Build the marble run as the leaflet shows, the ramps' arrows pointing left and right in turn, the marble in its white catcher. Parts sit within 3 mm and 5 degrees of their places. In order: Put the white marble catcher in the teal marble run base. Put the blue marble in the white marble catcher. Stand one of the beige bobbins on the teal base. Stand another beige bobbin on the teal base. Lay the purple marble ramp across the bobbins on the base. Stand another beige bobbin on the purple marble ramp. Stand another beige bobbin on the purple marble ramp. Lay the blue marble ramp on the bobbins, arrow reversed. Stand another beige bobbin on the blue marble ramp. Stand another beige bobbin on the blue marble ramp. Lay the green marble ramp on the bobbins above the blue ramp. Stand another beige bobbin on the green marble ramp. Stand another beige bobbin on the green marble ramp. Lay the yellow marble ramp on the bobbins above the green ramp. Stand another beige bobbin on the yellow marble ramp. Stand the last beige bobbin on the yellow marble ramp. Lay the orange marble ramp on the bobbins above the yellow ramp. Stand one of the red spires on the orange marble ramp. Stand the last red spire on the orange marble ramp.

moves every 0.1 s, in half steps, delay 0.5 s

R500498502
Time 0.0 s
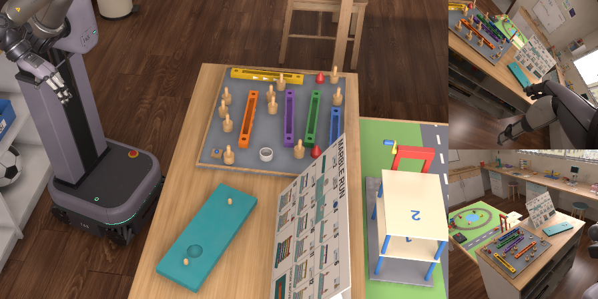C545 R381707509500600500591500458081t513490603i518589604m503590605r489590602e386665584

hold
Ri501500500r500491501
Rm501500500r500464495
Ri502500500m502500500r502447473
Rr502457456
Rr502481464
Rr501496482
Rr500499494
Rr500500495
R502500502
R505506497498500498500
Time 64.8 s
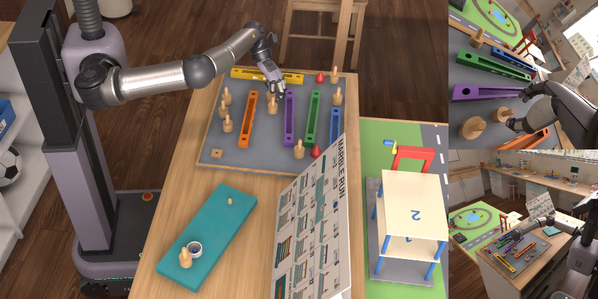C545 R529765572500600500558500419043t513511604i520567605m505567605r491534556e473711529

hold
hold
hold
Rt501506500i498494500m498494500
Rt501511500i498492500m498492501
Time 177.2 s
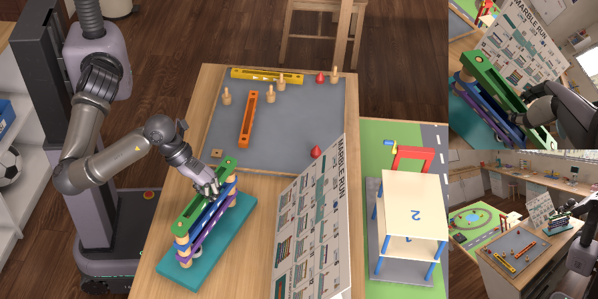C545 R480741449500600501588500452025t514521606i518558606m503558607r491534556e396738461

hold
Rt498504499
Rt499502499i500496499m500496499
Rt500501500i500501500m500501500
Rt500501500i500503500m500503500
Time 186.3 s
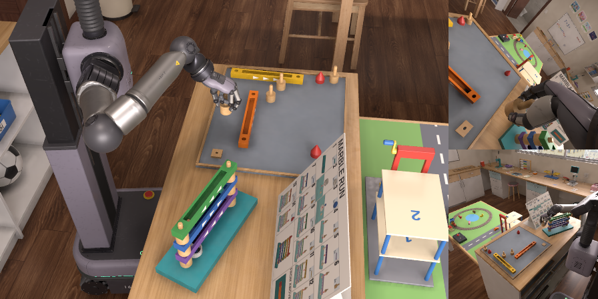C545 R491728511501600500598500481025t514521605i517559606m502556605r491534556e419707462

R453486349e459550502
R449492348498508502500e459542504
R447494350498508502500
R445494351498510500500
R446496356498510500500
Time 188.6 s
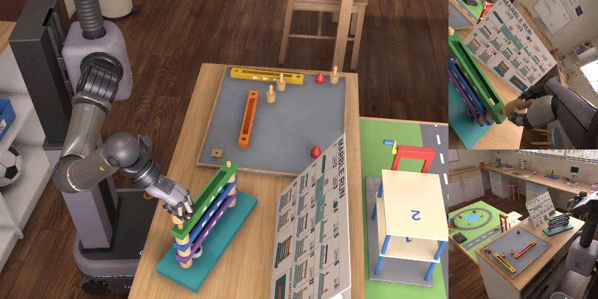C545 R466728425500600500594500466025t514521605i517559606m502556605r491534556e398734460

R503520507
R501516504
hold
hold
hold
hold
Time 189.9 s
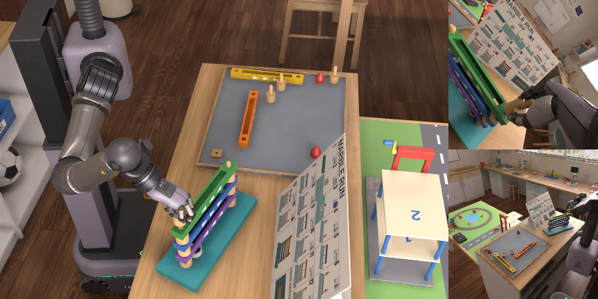C545 R466732426501600501594500466025t514521605i517559606m502556605r491534556e396737461

R500512502
R500514502
R500514502
hold
hold
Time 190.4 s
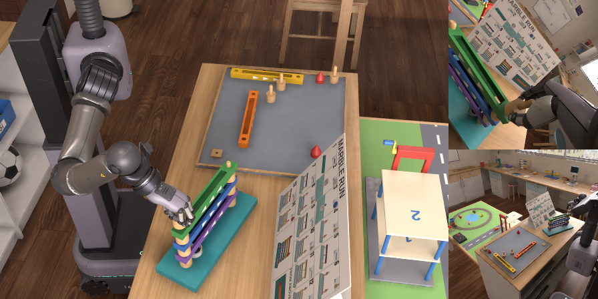C545 R466734426501600501594500466025t514521605i517559606m502556605r491534556e395738462

hold
Rt498502500i500493499m501499500
Rt499501500i500497500
Rt500500499i500501500m500501500
Rt501500500i500503500m499502500
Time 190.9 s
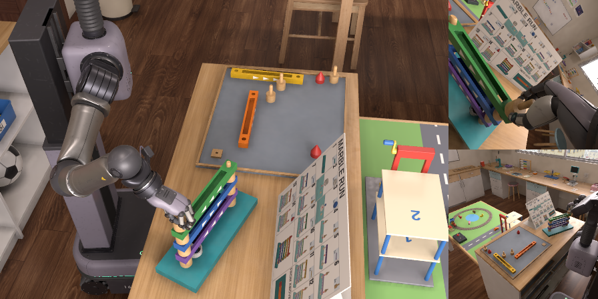C545 R466736426501600501594499466025t514521605i517559606m502556605r491534556e394739462

Rt501498500i499504500m499503500
R500498502t500497500i499504500m499504500
R500484502t499492499i501507499m501508499
R500468502t499494499i502505499m502507499
R502444502m503505500
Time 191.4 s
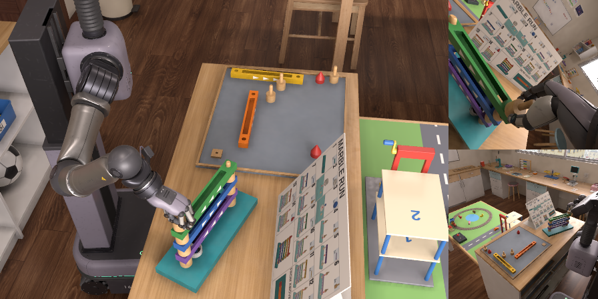C545 R466737426501600501594500466028t514518605i518560606m503558606r491534556e394739462

R502426502t499499500i502501500
R501418504i501500500
R501420504
R501436504498500502500
R500452502
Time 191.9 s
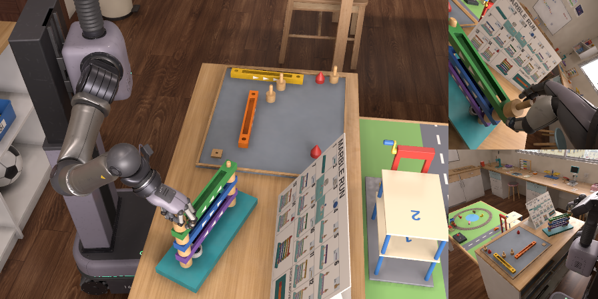C545 R466733426501600501594500466043t513511604i519567605m504567605r491534556e395737461

R500472502
hold
hold
hold
B500501501
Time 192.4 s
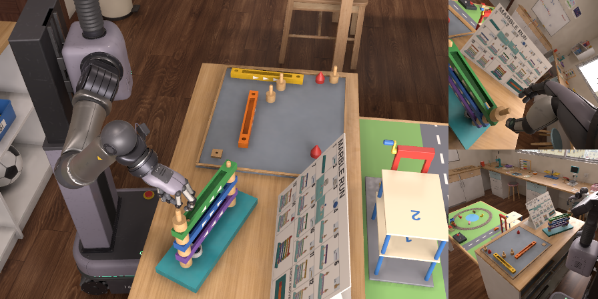C545 R466718426500600501594500466044t513511605i519568605m505567605r491534556e401728459

B500505508
B500512522
B499521538
B498529552
B498535562
B497538568
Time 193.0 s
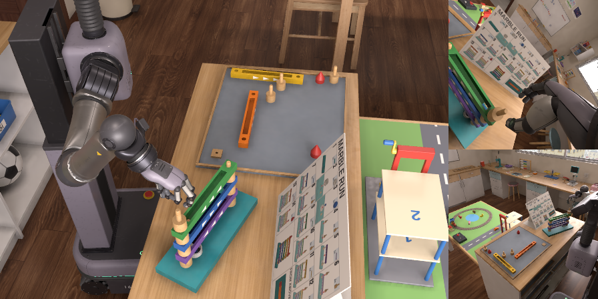C545 R466716426500600501594500466044t513511605i519568605m505567605r491534556e403727460

B497539571
B497538569
B498535563
B498530553
B499523540
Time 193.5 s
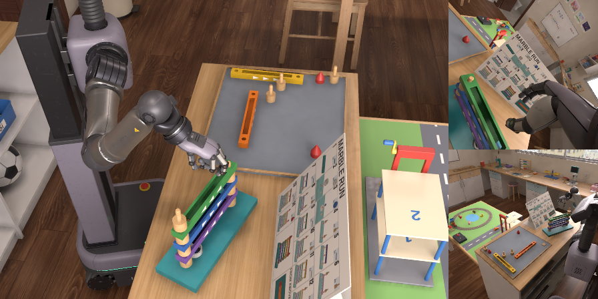C545 R488716457500600500599500483044t513511605i519568605m505567605r491534556e421727481

B499514525
B500505512
B504503511
B511506523
B517512539
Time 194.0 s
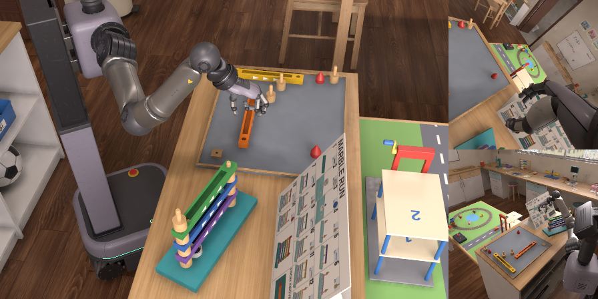C545 R508716502500600500600500506044t513511605i519568605m505567605r491534556e437727508

B523516553
B527520563
B529522569
B529523571
B528522569
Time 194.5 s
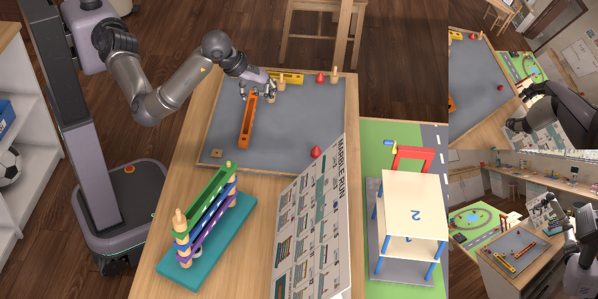C545 R516716515500600501599500514044t513511605i519568605m505567605r491534556e446727519

B526519563
B522516553
B516512539
B510507524
hold
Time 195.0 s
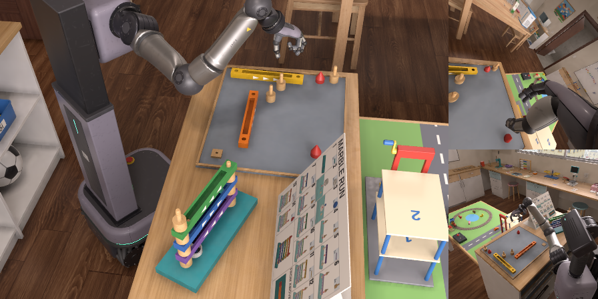C545 R540716570500600500593500538044t513511605i519568605m505567605r491534556e472727556

hold
hold
hold
hold
hold
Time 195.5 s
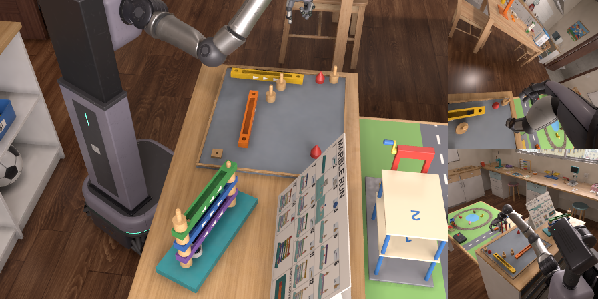C545 R548716606500600500586500551044t513511605i519568605m505567605r491534556e481727577

hold
R512510504500510500500
R527524508500524500500
R550548514500546500500
R570566519500562500500
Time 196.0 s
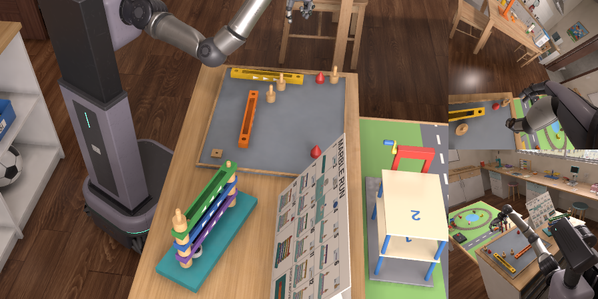C545 R548716605500600500586500551044t513511605i519568605m505567605r491534556e481727576

R586580522498576500500
R596588523498584498500
R601592524498588498500
R601594524500588498500
R596592521498582498500
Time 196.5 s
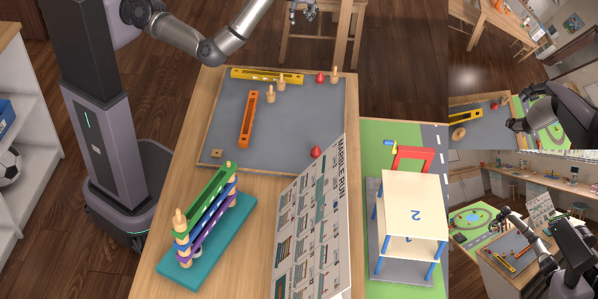C545 R553721606499600501594500535044t513511605i519568605m505567605r491534556e481727577

R584588519498574498500
R561580514498556498500
R539570510501536496500
R517550505500518498500
R506530501
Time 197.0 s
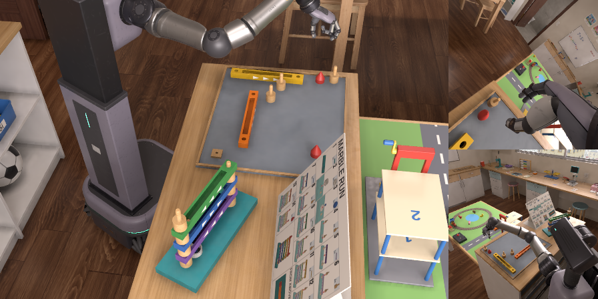C545 R574741611499600500597501474044t513511605i519568605m505567605r491534556e488717586

hold
R498502502
hold
hold
hold
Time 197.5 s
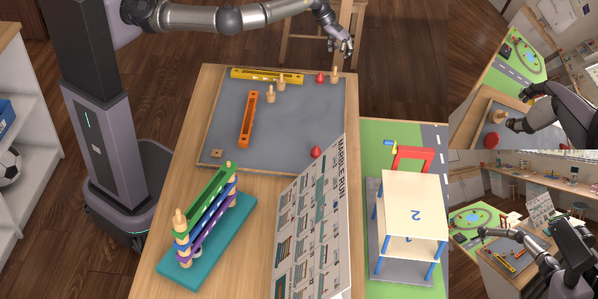C545 R585757613499600500583501444044t513511605i519568605m505567605r491534556e494713599

hold
hold
hold
R496498499
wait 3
R493510491
R491524482500500498500
R491546482
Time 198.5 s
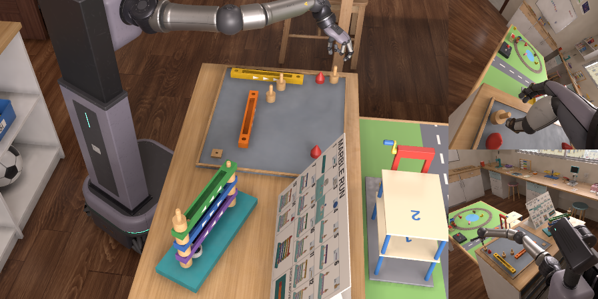C545 R585758613499600500583500444044t513511605i519568605m505567605r491534556e494713599

R494562489
R496572497
R498572500
R498560502
R498546500
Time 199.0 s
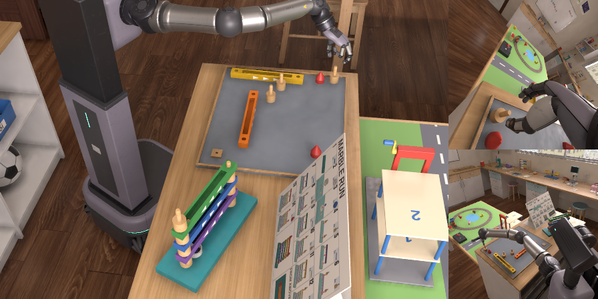C545 R584762611500600500583500444044t513511605i519568605m505567605r491534556e493715596

R498526500
hold
hold
R498498502
hold
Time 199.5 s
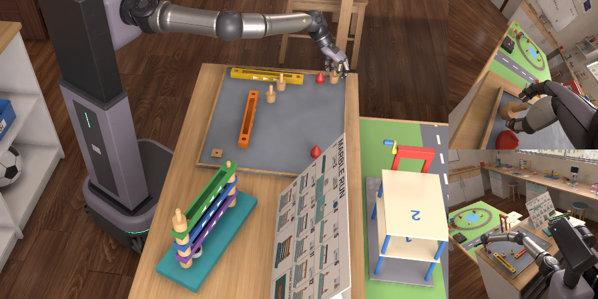C545 R584776611500600500583500444044t513511605i519568605m505567605r491534556e494717597

Rt501506500i498495500m498494500
Rt501512500i498492500m498492500
Ri499492500m499492500
Ri500492500m500493500
Rt501505500i500492500
Rt501507499i499491499m500495499
Rt501511498i499490498m500493499
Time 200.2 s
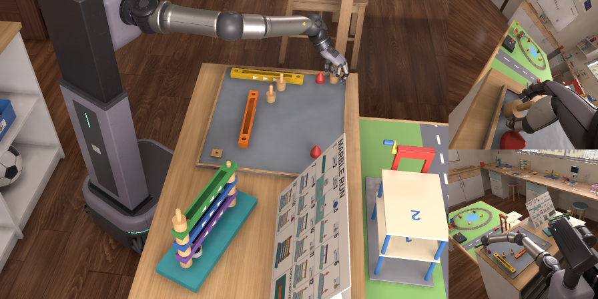C545 R584778611500600500583500444034t513516605i518563605m503563605r491534556e494718598

Rt501515497m500493498
Rt501517496m500493498
Rt501519495m501493497
hold
hold
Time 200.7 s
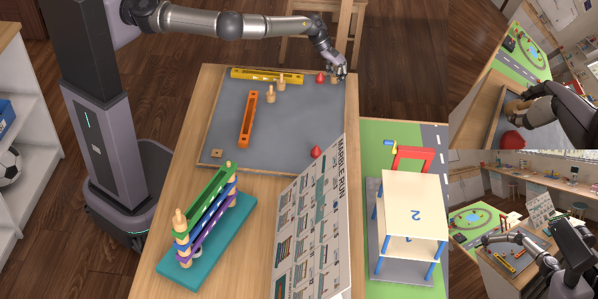C545 R584778611500600500583500444026t514519605i518558606m503556606r491534556e494718598

R498482500
R498462500
R498428502
R493400503500498500500
R483374507500482500500
R466360511500462500500
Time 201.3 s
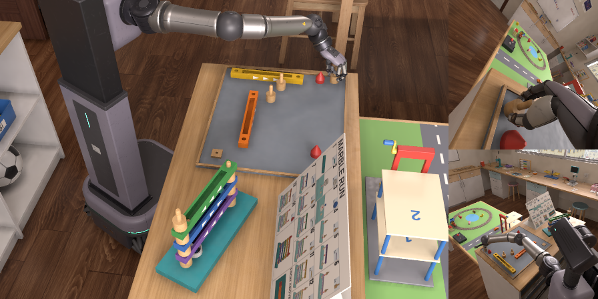C545 R584777611500600500583500444025t514520605i518558606m504556606r491534556e494718598

R449362516500440500500
R438370520500426500500
R431380523498418500500
R433386524498416500500
R438400522498424500500
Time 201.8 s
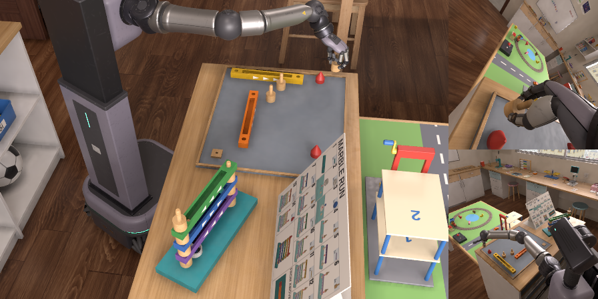C545 R583759611500600500586500449025t514520605i518558606m504556606r491534556e491715592

R446414520500434500500
R459434516500448500500
R470452511500462502500
R480480509500476502500
R487502506
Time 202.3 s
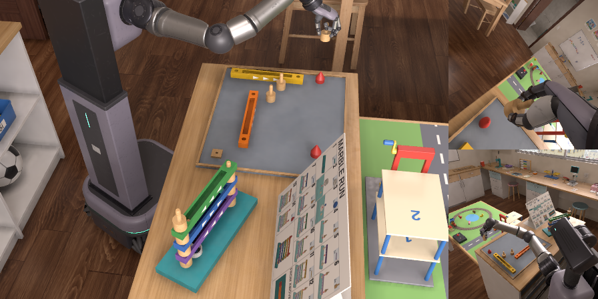C545 R570732616501600500600500502025t514520605i518558606m504556606r491534556e486720582

R493510503500494500500
hold
hold
hold
hold
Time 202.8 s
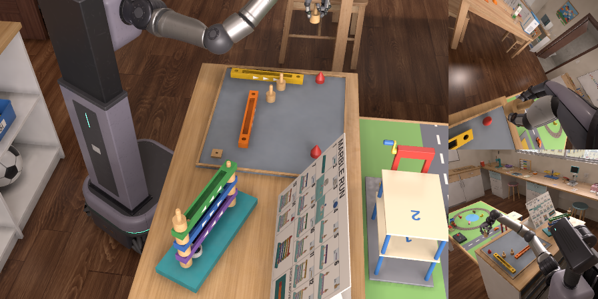C545 R563721618500600500594500534025t514520605i518558606m504556606r491534556e486719582

hold
R500500502
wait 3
B499500496
B498499485
B496499469
B494499454
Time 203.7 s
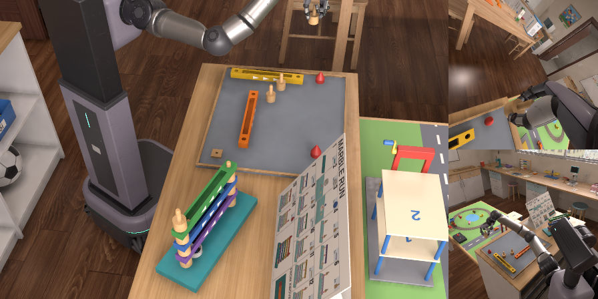C545 R562723618500600500594500535025t514520605i518558606m504556606r491534556e486720582

B492499442
B492498434
B491498430
B491499430
B491499434
B493499442
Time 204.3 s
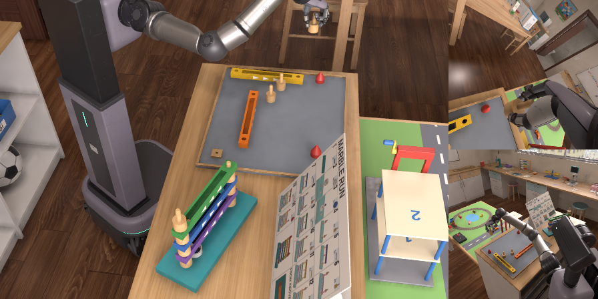C545 R559723598500600500597500525025t514520605i518558606m504556606r491534556e477720567

B494499453
B496499467
B498499484
B501499491
B503497483
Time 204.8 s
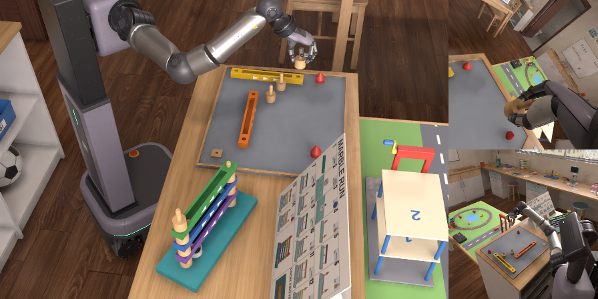C545 R542723552500600500600500500025t514520605i518558606m504556606r491534556e455720543

B505494467
B506490452
B507488440
B508487433
B509487430
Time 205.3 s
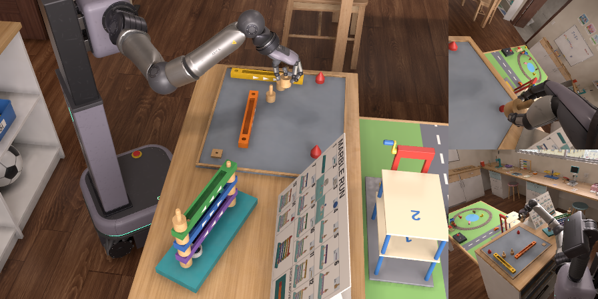C545 R534723537500600500600500491025t514520605i518558606m504556606r491534556e448720536

B509487431
B508488435
B507489445
B506492458
B504495473
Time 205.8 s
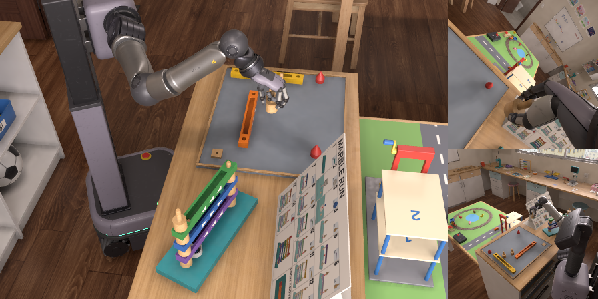C545 R518723503500600500596500471025t514520605i518558606m504556606r491534556e433720520

B501498488
hold
hold
hold
hold
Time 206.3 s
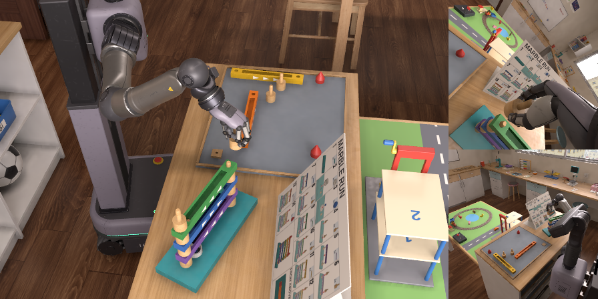C545 R496723475500600500588500452025t514520605i518558606m504556606r491534556e417720509

R498512502
R495524503
R495538503
R498542502
R500534502
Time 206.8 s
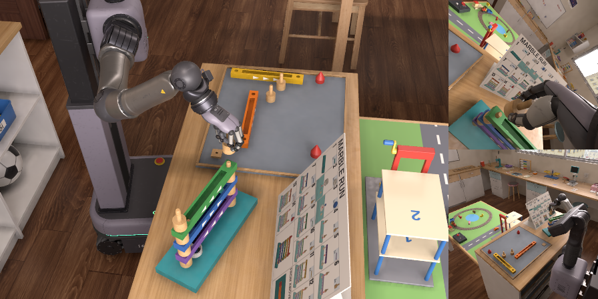C545 R494723474500600500587500451025t514520605i518558606m504556606r491534556e417720509

R500522502
hold
hold
hold
hold
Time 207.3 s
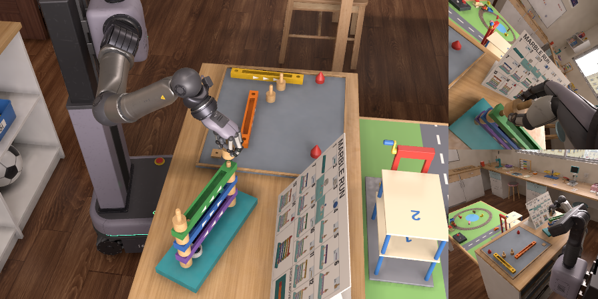C545 R494729474500600500587500451025t514520605i518558606m504556606r491534556e414724509

R500502502
R500506500
R500510500
R500512502
R500512502
R500512502
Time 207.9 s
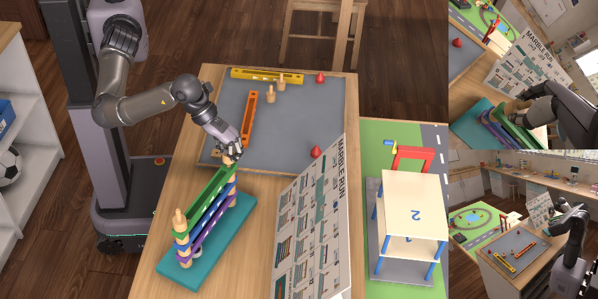C545 R494731474500600500587500451025t514520605i518558606m504556606r491534556e414725509

R500512502
R500512502
R500512502
R500510502
hold
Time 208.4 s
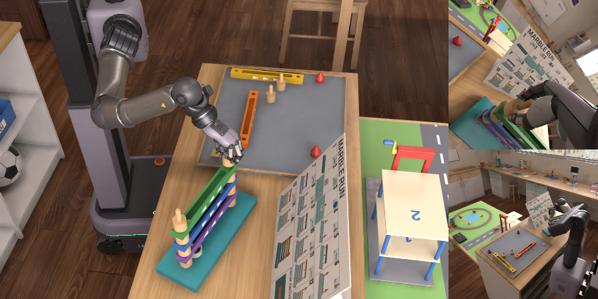C545 R494734473500600500587500451025t514520605i518558606m504556606r491534556e413727509

Rt498504499m500500499
R502498502t498507498m499499499
Rt498510498
R500498502t500515497m500498500
Rt501519496m501497500
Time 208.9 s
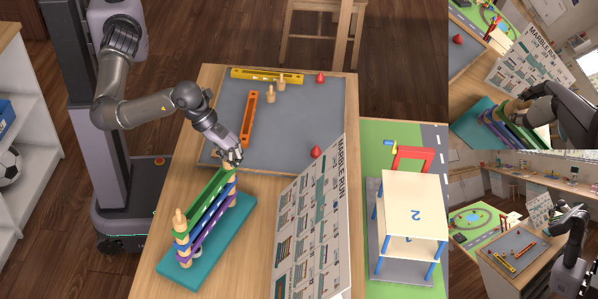C545 R494736473500600500587500451025t514520605i518558606m504556606r491534556e412728509

Rt502522494m501496499
hold
Rt499502500i500493499m500498500
Rt499500500i500497500m500499500
Rt500499500i499500500m500501500
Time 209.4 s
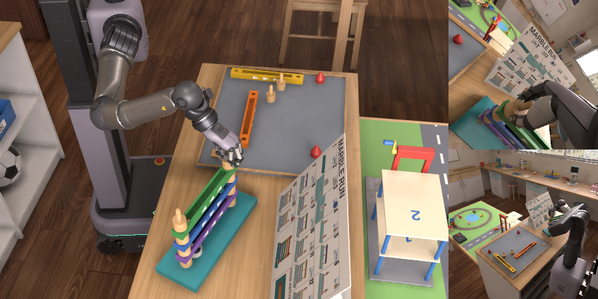C545 R494736473500600500587500451025t511520605i518558606m503557606r491534556e412728509

Rt500499500i499503500m500503500
Rt500498500i499504500m500504500
Rt500496500i500505500m500504500
R500496502t501492499i501507499m501507499
R500478502t501494499i502505499
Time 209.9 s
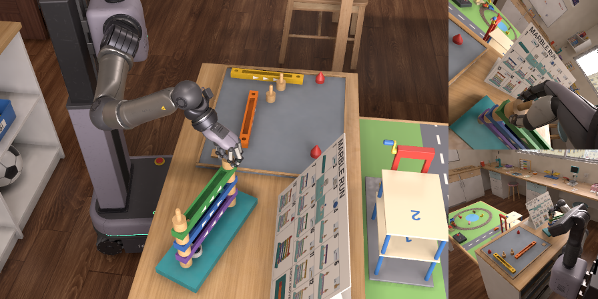C545 R494736473500600500587500451028t511518605i518559607m503558606r491534556e412728509

R501458504t501497499m502504499
R503432507
R503422517500504500500i501500500
R511432548500512500500
R517458584500522500500
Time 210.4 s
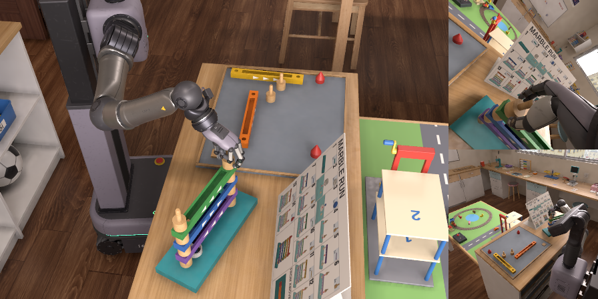C545 R494735473500600500587500451042t512512605i518567606m504566605r491534556e412727509

R525490620500530500500
R532514641500534500500
R535530651500538500500
R536534656500540500500
R536536658500540500500
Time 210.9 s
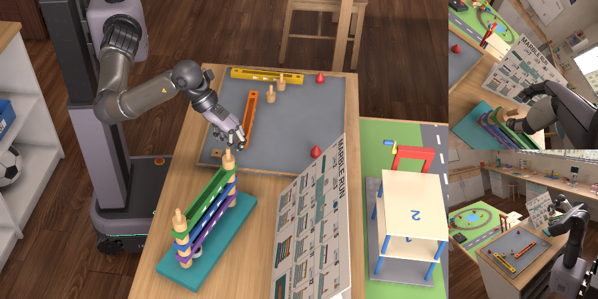C545 R495722480500600500584500446044t512511604i520568606m505567605r491534556e416721509

R536536658502540500500
R534536657502540500500
R534534655502540498500
R536534656500540498500
R536536658500540498500e611412578
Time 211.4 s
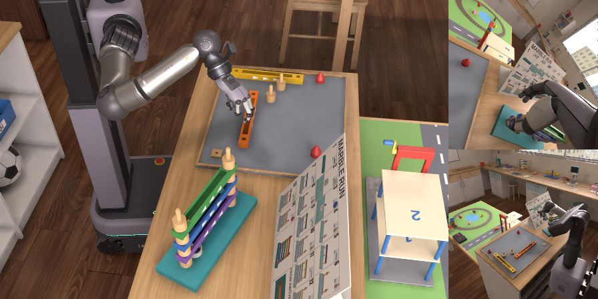C545 R502727512500600499566500425044t512511604i520568606m505567605r491534556e421716509

R535536660502540500500e611402605
R534534657502540500500e603396632
R534532655500540498500e593404655
R534532655500540498500e588436662
R534532655500540498500e582464669
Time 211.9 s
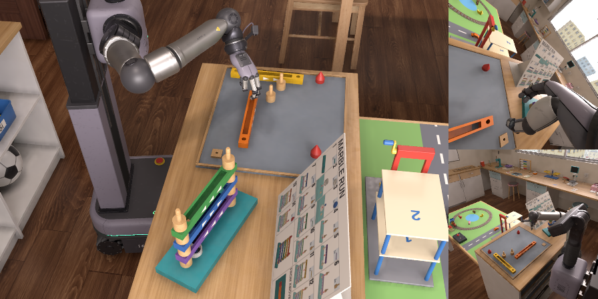C545 R510735545500600499541499409044t512511604i520568606m505567605r491534556e441698519

R534534657500540498500e574492670
R534534657500538500500e559510674
R530536653500536500500e545526673
R527538636500532498500e529538661
R522540613500526498500e519548633
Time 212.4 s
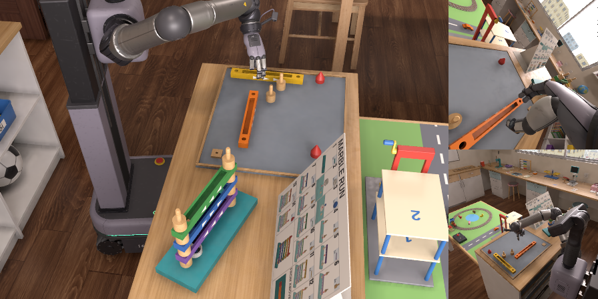C545 R518743579500600500512500401044t512511604i520568606m505567605r491534556e462681552

R516542579502518498500
R509542548502512498500
R502534523
R501524508
hold
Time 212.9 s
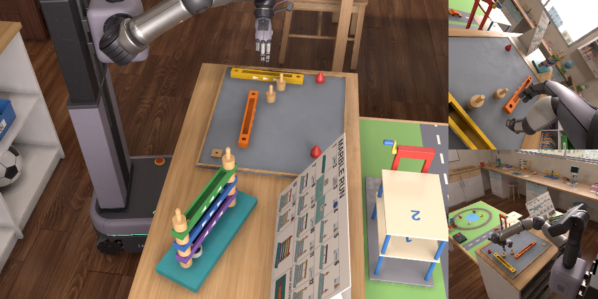C545 R524752609500600499485499401044t512511604i520568606m505567605r491534556e472686587

hold
hold
R498498500
hold
hold
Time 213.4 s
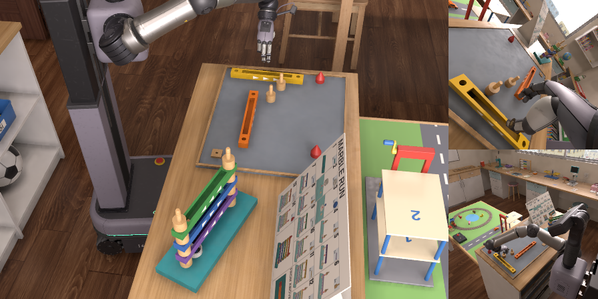C545 R526759616500600500480500402044t512511604i520568606m505567605r491534556e474692594

R496498499
hold
hold
R498498500
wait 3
Re508514485
